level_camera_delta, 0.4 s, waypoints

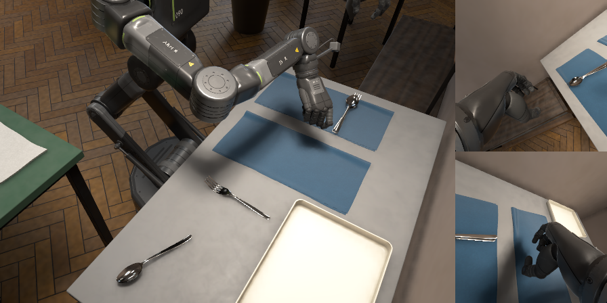R 254 693 717, 0 100 0, 43 0 -91, 20, tips 17 22 106, 17 71 108, 6 44 74, -10 40 66, -22 39 59. L 426 523 1022, 0 100 0, -85 0 53, 39, tips 15 -20 124, 21 -74 125, 4 -74 125, -12 -75 122, -27 -77 109. Base. Camera 767, 1 75 66, 100 -1 0

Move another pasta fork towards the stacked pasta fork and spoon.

R404501419500554501501t500500500m500500500r500500499l500500500 L500500500500500500501t499500500i500501500m500500500l500500500 B500500500
